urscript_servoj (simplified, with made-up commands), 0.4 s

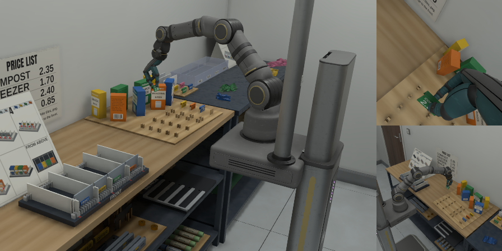R joints 19 40 5 68 4 58 -16, 569 -116 204, -37 5 -93, 93 1 -37, 0, tips 13 30 104, 13 47 105, 5 37 53. Torso joints 578. Base. Camera -354 1496 757, 40 -84 -36, -89 -45 6
servoj([0.3362, 0.6958, 0.0879, 1.1845, 0.0657, 1.0170, -0.2845])
rq_move(255)
set_thumb([0.013, 0.030, 0.104])
set_index([0.013, 0.047, 0.105])
set_middle([0.005, 0.037, 0.053])
set_torso([0.578])
set_base([0.000, 0.000, 0.0000])

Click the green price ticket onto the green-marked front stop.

servoj([0.0853, 0.6424, 0.0474, 1.2263, -0.0498, 1.0339, -0.0123])
set_thumb([0.013, 0.039, 0.102])
set_index([0.015, 0.039, 0.102])
